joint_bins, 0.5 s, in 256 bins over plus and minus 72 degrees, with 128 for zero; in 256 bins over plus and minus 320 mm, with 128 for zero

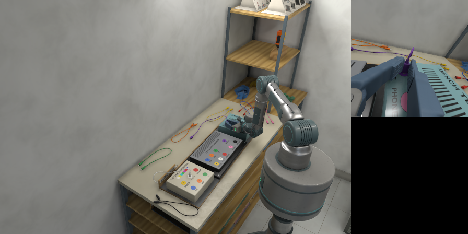R joints 64 76 101 150 76 0, 431 -551 93, 81 -55 -21, -56 -83 1, 13. Torso joints 338. Base. Camera 260 1272 1325, 25 -80 -55, -96 -29 -2

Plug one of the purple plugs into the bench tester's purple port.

129 126 131 126 129 128 81 128 128 128 128
